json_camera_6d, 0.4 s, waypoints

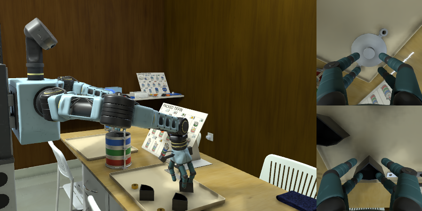R 96 289 1132, 12 97 22, -49 -14 86, 51, tips 19 -34 131, 19 34 131, -19 23 130, -19 -23 130. L -236 175 1696, -1 99 16, 41 -14 90, 40, tips 19 28 131, 19 -28 131, -19 -28 131, -19 28 131. Base. Camera 524, 1 -99 -16
{"right": {"position": [0.096, 0.289, 1.132], "rotation": [-0.865, 0.208, -0.456, -0.488, -0.140, 0.862], "gripper": 0.051, "thumb": [0.019, -0.034, 0.131], "index": [0.019, 0.034, 0.131], "middle": [-0.019, 0.023, 0.130], "ring": [-0.019, -0.023, 0.130]}, "left": {"position": [-0.236, 0.175, 1.696], "rotation": [-0.910, -0.075, 0.408, 0.415, -0.142, 0.899], "gripper": 0.040, "thumb": [0.019, 0.028, 0.131], "index": [0.019, -0.028, 0.131], "middle": [-0.019, -0.028, 0.131], "ring": [-0.019, 0.028, 0.131]}, "base": [0.000, 0.000, 0.000]}

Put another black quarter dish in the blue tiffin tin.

{"right": {"position": [0.073, 0.202, 1.142], "rotation": [-0.813, 0.219, -0.540, -0.573, -0.135, 0.808], "gripper": 0.051, "thumb": [0.019, -0.034, 0.132], "index": [0.019, 0.034, 0.131], "middle": [-0.019, 0.034, 0.132], "ring": [-0.019, -0.034, 0.132]}, "left": {"position": [-0.237, 0.175, 1.695], "rotation": [-0.910, -0.075, 0.408, 0.415, -0.142, 0.899], "gripper": 0.040, "thumb": [0.019, 0.028, 0.131], "index": [0.019, -0.028, 0.131], "middle": [-0.019, -0.028, 0.131], "ring": [-0.019, 0.028, 0.131]}, "base": [0.000, 0.000, 0.000]}
